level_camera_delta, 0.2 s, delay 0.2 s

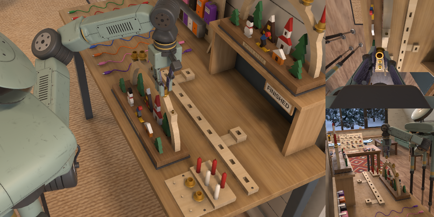R 10 732 867, 0 100 0, 91 0 42, 18. Base. Camera 1004, 0 69 72, 100 -1 0

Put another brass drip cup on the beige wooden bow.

R471473595501500500482 B500500500
